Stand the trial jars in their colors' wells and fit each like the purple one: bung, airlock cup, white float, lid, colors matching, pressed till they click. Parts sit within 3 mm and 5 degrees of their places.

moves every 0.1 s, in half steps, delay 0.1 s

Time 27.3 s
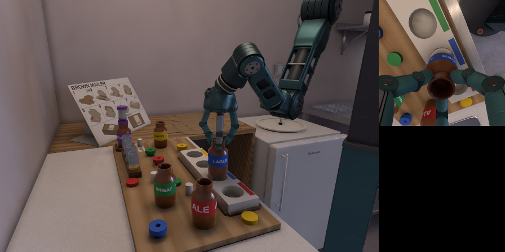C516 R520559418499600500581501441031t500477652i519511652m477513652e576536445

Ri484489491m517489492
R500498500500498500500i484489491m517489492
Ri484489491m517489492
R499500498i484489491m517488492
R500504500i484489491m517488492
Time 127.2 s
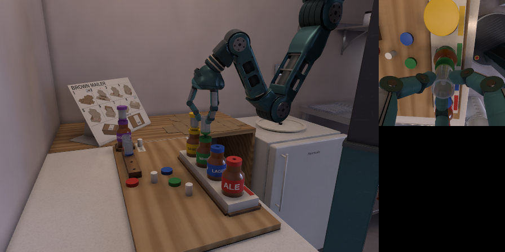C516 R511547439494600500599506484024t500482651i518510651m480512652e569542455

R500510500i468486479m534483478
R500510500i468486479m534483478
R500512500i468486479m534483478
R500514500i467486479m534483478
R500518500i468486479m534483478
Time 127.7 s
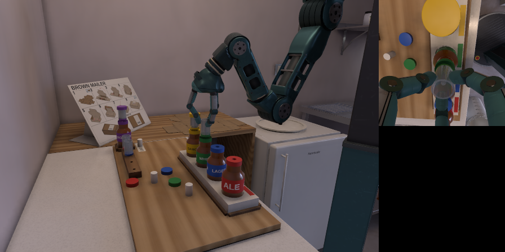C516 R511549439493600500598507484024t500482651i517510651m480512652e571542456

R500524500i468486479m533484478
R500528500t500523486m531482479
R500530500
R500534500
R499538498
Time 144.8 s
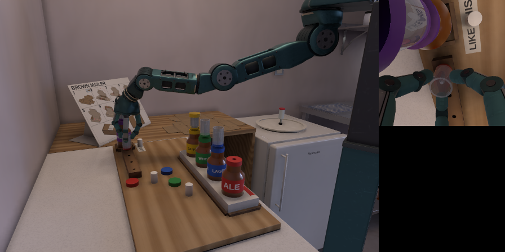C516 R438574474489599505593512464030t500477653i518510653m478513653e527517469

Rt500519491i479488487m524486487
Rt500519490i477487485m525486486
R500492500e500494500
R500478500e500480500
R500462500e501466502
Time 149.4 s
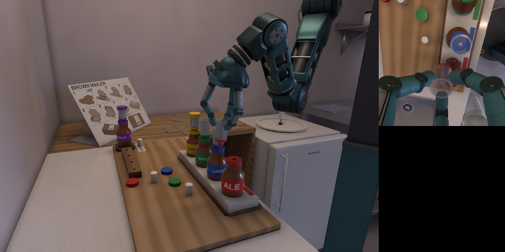C516 R523540400488599500599512498025t500480652i517510652m480512652e578531437

R525510480i478489487m526490486
R510506493i478489487m526490486
R500502500499500498500i478489487m526490486
R498500501i478489487m526490486
Ri478489487m526490486
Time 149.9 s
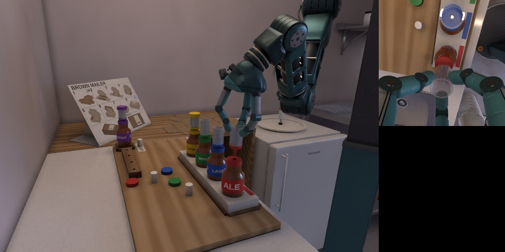C516 R528542397488599500599512500025t500480652i517510652m480511652e580531437

R500500500i478489487m526490486
R501504497i478489487m526490486
R499508498i478489487m526490486
R497510499501500497500i478489487m526490486
R497510499500500496500i478489487m526490486
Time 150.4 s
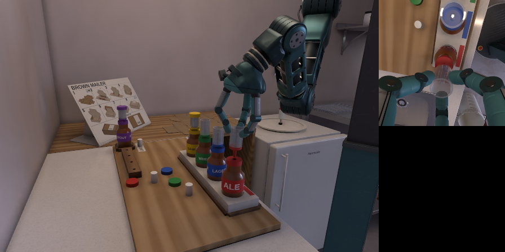C516 R528543396488599500599512500025t500480652i517510652m480511652e580531437

R497510499500500496500i478489487m526491486
R496512500i478489487m526491486
R496512502501500497500t501517492i478489487m526491486
R498512501t501517492i478488487m526491486
R500510500499500498500t501517492i478488487m526491486
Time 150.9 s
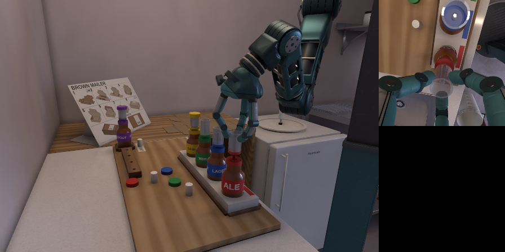C516 R527546396492600500600508500025t500480652i517510652m480511652e580532437

R500512500t501517492i478488487m526491486
R500512500t501517492i477488487m526491486
R500512500t501517492i477488487m526491486
R501512502t501517492i477488487m526491486
R501512502t501517492i477488487m526491486
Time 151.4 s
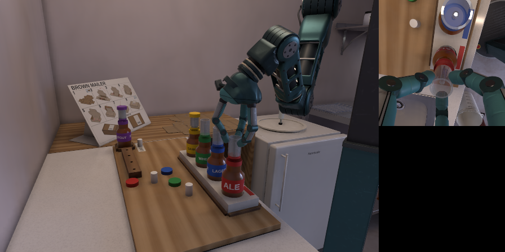C516 R527549396492600500600508500025t500480652i517510652m480511652e581532439

R500516500t501520490i474487484m529489484
R500520500t501522488i472485481m531488481
R500524500t501525486i469483478m534486478
R500528500i470483479m531482479
R500532500
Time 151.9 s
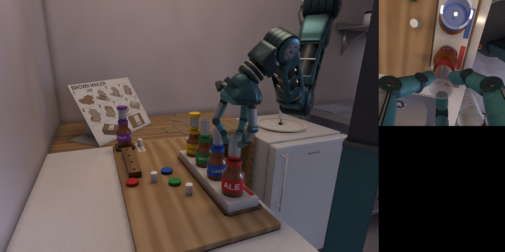C516 R527549396491600499600509500024t500481652i516509651m480511651e581533439

R500536500
R500540500
R500544500
R493502495502500499500
hold
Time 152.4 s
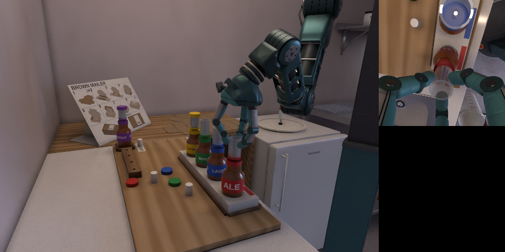C516 R527549396490600498600510500024t500480651i516509651m480511651e581533439

hold
R500506500
hold
hold
hold
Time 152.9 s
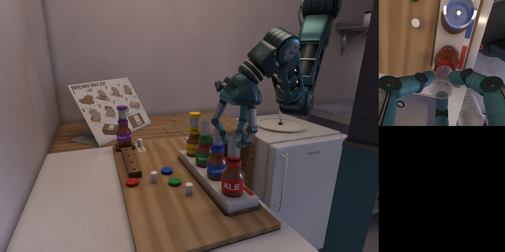C516 R527549396490600499600510500024t500480651i516509651m480511651e581533439

hold
Rt500513494i484491492m517490492
Rt500500501i499500500m501500500
R500504500t500499500i501500500m499500500
Rt500499500i501501500m499501500
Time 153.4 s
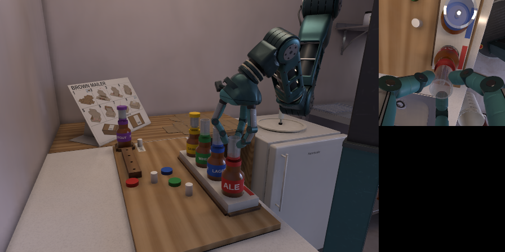C516 R526549396490600499600510500027t500479652i518510651m479512652e581533439

R497506499t500498499i501501500m499501500
R497502499t500498499i502501500m498501500
R500484500t500497500i502501500m498501500
R498466501t500498500
R484462504498502496500m500500499
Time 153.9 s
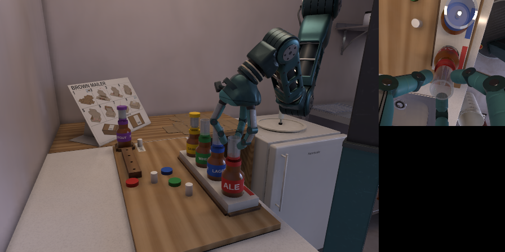C516 R526547396491600499600509500034t500476652i521512651m476514652e580532438

R465472507499506494500m502499500
R437494509501508493500t500499500i501500500m501499500
R416520509501510493500t500498501i502501501m500500501
R408548515501506493500
R416570521t500498501i502501501m499501501
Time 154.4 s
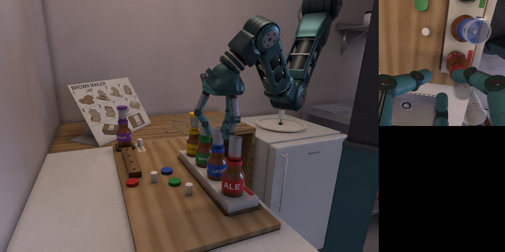C516 R512546398496600499600504494035t500474652i522513652m477513652e569526436

R437588527500496496500
R456600528498492496500t500499500i502501500
R474606523499492498500
R484604517500492500500
R494588510
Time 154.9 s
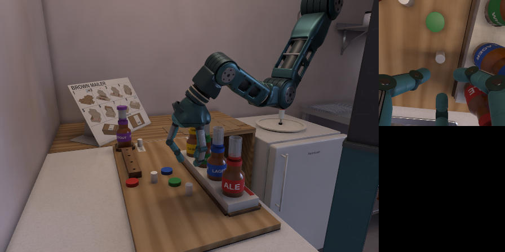C516 R499572404501600500600499499039t500473653i524514652m476514653e567528443

R498564505
R500534500
hold
hold
hold
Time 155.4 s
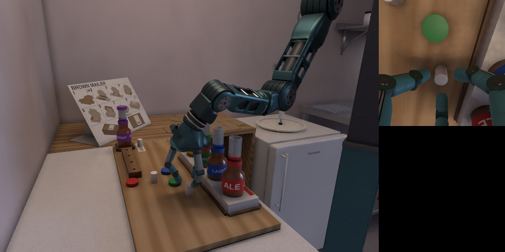C516 R498581405500600500600500500039t500473653i524514652m476514653e568529445

R500510500t500503500i498499500m503499500
R500522500t500505500i496498500m504497500
R500522500t500505500
R500516500t500505500i496498500m505497500
Rt500505500i496498500m505497500
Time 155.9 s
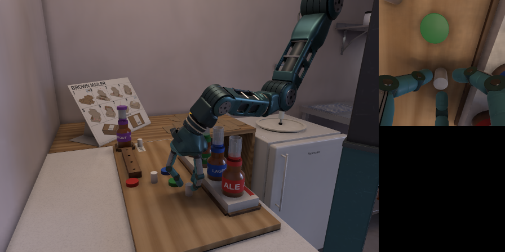C516 R498585405500600500600500500030t500477652i521512652m480512653e568530445

R500502500t500505500i496498500m505497500
Rt500505500i496498500m505497500
Rt500505500i496498500m505497500
Rt500501500i496498500m501500500
Rt500499499i496498500m500500499
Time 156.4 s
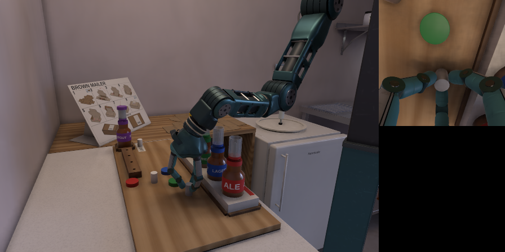C516 R498585404500600500600500500018t500483653i516509652m485509654e568530445

Rt500499499i496498500
R500498500t500505498i497499498m506496497
R500488500t500509497i494496496m511493495
R500470500t500510497i493496496m512493495
R503446496500498500500
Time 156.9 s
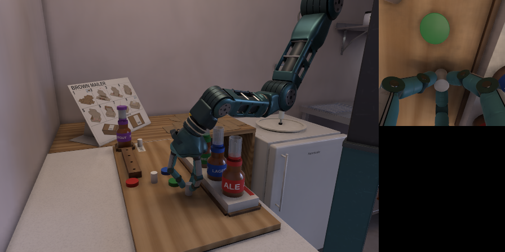C516 R498584405500600500600500500016t500484652i514508652m486508652e568530445

R506426494i492495496m510494495
R513412491500496500500m510493495
R518406488i491495495m511493494
R525402487t500510496i490494495m512492494
R532404487500504500500t500511495i489493494m513492493
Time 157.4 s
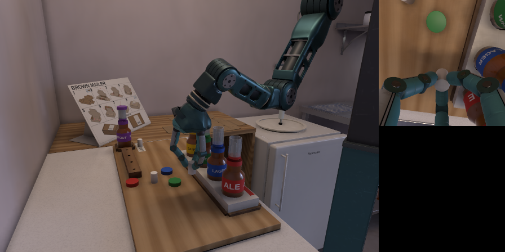C516 R502560402500600499600500502015t500484653i514508652m486508653e567528441

R540406490502506499500m513491493
R545410491501508497500m513491493
R557418487501508497500m513491493
R566432487502506499500
R571458484502500499500
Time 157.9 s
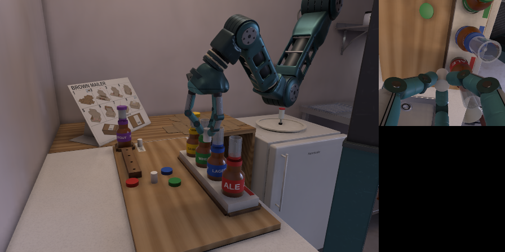C516 R513540399500600499600500496015t500484653i514508652m486508653e568524434

R571484484500496500500
R556506486499494498500
R534514491501494497500
R514512497
hold
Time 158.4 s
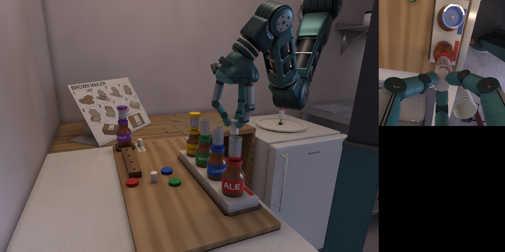C516 R527538396500600500600500500015t500484653i514508652m486508653e574527433

hold
hold
hold
R501502497
R500504496
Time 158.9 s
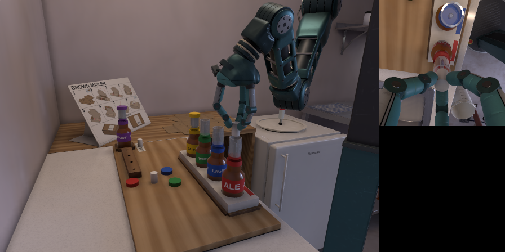C516 R527538396501600500600499500015t500484653i514508652m486508653e574527433

R501506497498500501500
R500508500497500504500m513491493
R501510502497500504500m513491493
R501510502497500504500m513491493
R503510501496500502500m513491493
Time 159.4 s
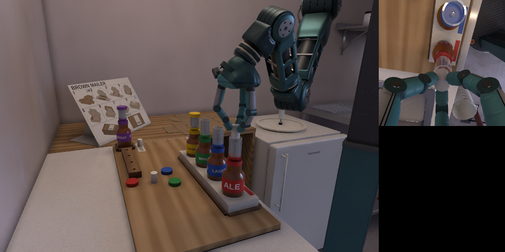C516 R527540396499600498600501500015t500484653i514508652m486508653e576528435

R501510502m513491493
R500510500m513491493
R500512500m513491493
R500512500m513491493
R501510502m513491493
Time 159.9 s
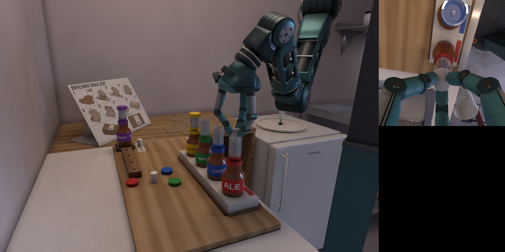C516 R527543396498600497600502500015t500484653i514508652m486508653e577530436

Rm512491493
Rm512491493
Rm512491493
Rm512491493
Rt500508496i492495496m509493495
R500502500t500503499i497498499m503498499
Rt500499500i501500500m499500500
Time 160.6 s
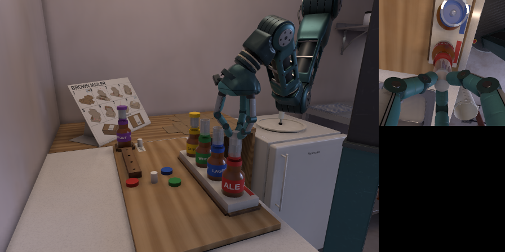C516 R527544396498600497600502500016t500484653i514508652m486508653e577530437

R500502500t500499500i501501500m499501500
Rt500498500i502501500m498501500
Rt500498500i502501500
R500498500t500494499i506503500m495503499
R496490502t500490499i512507500m492505499
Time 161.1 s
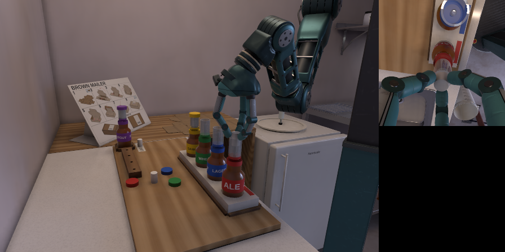C516 R527544396498600497600502500022t500480653i517510652m483510653e577530437

R488482504i510506500
R467482511500502500500t500495500i505503500
R444492519
R424512527502500499500
R414532530502496499500
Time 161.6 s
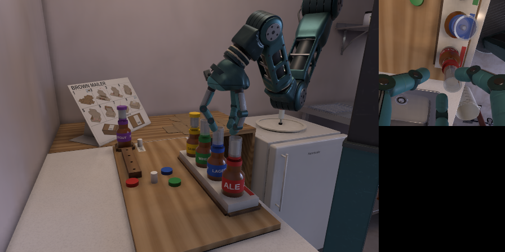C516 R517542399498600498600502500040t500472652i525514652m476514652e571527437

R413548533i499499501
R418556533500494500500
R423562535
R423562535501496502500
R424560536
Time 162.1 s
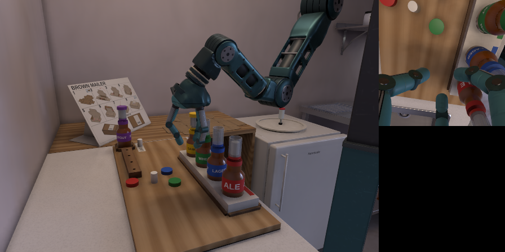C516 R496557408500600499600500504040t500472652i524514653m476514652e563526444

R423558539
R421558543500502500500
R424558544500504500500
R433560541501506502500
R446562534
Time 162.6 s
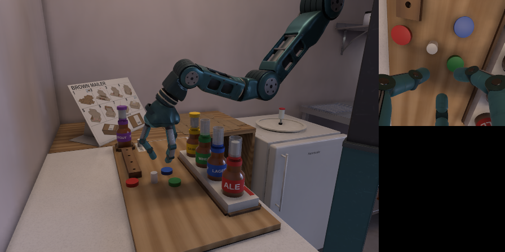C516 R476572419501600500600499502039t500472652i524514653m476514652e553520448

R466556521501504502500
R482544509
R495524503
hold
hold
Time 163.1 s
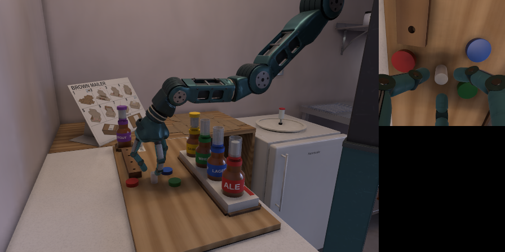C516 R471581422500600500600500500039t500472652i524514653m476514652e549517448

hold
R500512500t500505500i495497500m504498500
R500522500
R500522500t500505500i495497500m504498500
R498514501t500505500i495497500m504498500
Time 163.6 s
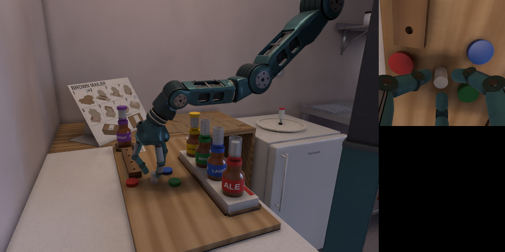C516 R471585422500600500600500500030t500477652i519511653m479512652e549516448

R500506500t500505500i495497500m504498500
R500502500t500505500i495497500m504498500
Rt500505500i495497499m504498500
Rt500505500i495497499m504498500
Rt500503500i497498500m502499500
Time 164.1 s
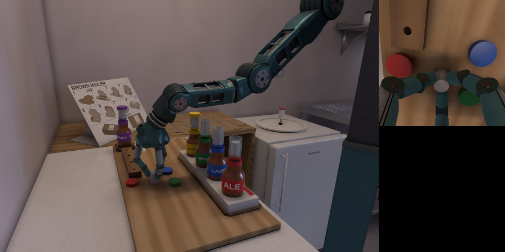C516 R471585422500600500600500500018t500483653i514508653m483510653e548516448

Rt500503498i495497497m505497497
Rt500506496i490494494m510494494
R500498500t500509495i487492492m513493493
R503484501i488493493
R506468499
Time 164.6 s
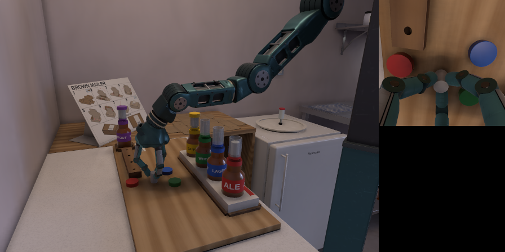C516 R471584422500600500600500500016t500484652i512507652m484509652e549517448

R523446497500502500500
R541426496500504500500i489494494
R554414496500504500500
R562410494500504500500
R567410493500506500500
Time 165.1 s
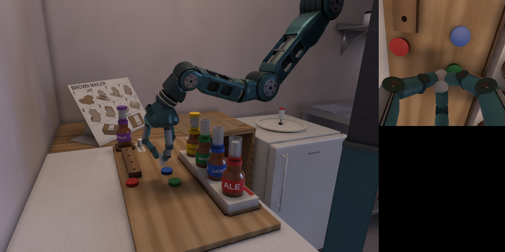C516 R482565421499600500600501497016t500484652i512507652m484509652e557524449

R568410495501506497500
R567412498
R568412500501502497500
R573418501
R581428499501498497500
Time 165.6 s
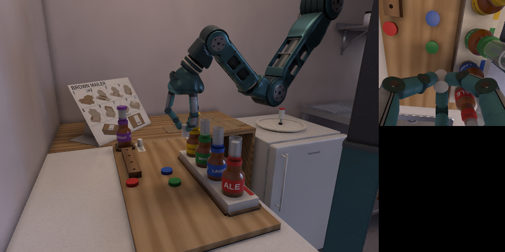C516 R500543420499600500600501494016t500484652i512507652m484509652e562527446

R589452493501492497500
R588474487501490497500
R568498486502492499500
R541512492502496499500
R518514495
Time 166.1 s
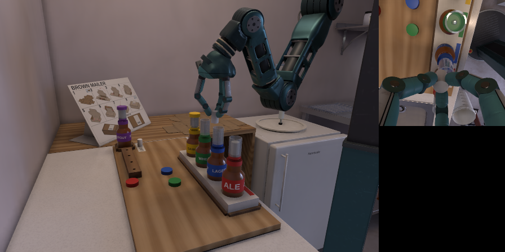C516 R519538418499600500600501500016t500484652i512507652m484509652e570530444

R504506498
hold
hold
hold
R503502501
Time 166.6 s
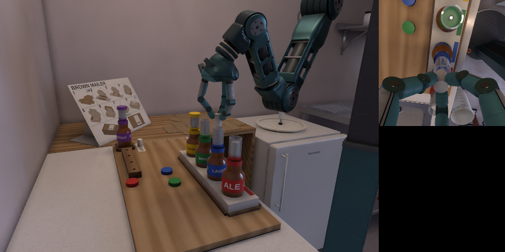C516 R519538418500600500600500500016t500484652i512507652m484509652e570531444

R504504503
R502508504499500498500
R499510503497500499500
R498512501497500499500
R500510500497500499500t500509496m511492494
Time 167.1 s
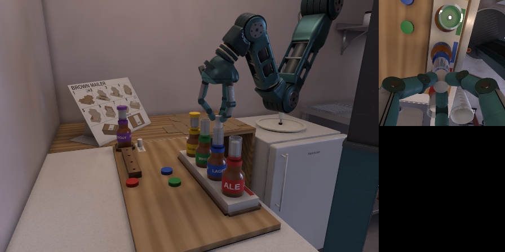C516 R519540418500600499600500500016t500484652i512507652m484509652e571532446

R500510500m511492494
R500510500497500499500m511492494
R500510500m511492494
R501510502m511492494
R501510502m511492494
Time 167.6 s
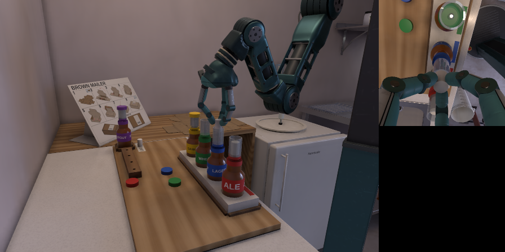C516 R519543418501600497600499500016t500484652i512507652m484509652e572533447

R500508500m511492494
R500506500i490494495m511492494
R500502500m511492494
Rm511492494
Rm511491494
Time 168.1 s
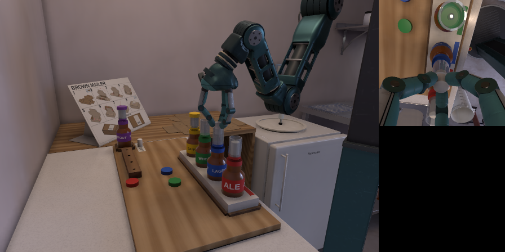C516 R519544418501600497600499500016t500484652i513507652m484509652e573533448

R500500500t500507497i492495496m509494496
Rt500502499i497498499m503498499
R500502500t500499500i501500500m499500500
Rt500499500i501501500
Rt500498500i502501500m499501500
Rt500498500i503502500m498501500
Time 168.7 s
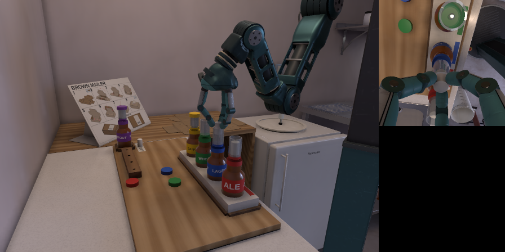C516 R519544418501600497600499500019t500482652i513508652m483510652e573533448

R500500500t500494500i507504500m495503500
R497490504t500491500i513507500m492505499
R493478508m494503500
R474470523501504502500i506503500m497502500
R456472540501508502500
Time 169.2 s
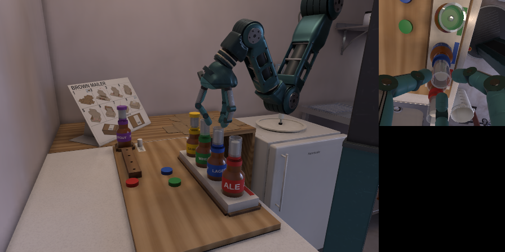C516 R518542419501600497600499500039t500473652i524514652m476514652e570532447

R439482560501514502500
R430494572502516504500
R427506576500518504500
R428514577501518506500
R433522577503518505500
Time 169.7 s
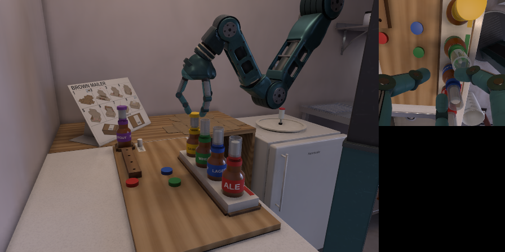C516 R501539436498600498599502486040t500473652i525514652m475514652e561529454

R434528576503518505500
R434530576502520504500
R433530577502518504500
R433530577503516505500
R434528579503516505500
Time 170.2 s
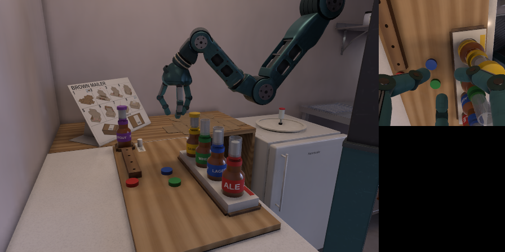C516 R482548458495600501595505469040t500473652i525514652m475514652e556527463

R433524577503516505500
R433522577502514504500
R430520576502512504500
R428518577502510504500
R428518577502510504500
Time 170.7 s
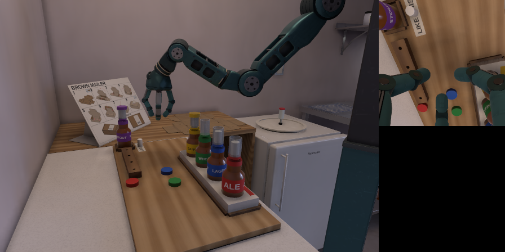C516 R464553478493600503590507458040t500473652i525514652m475514652e546519472

R430518576502510504500
R432516573502510504500
R438516563502508504500
R454518545502506504500
R470518530
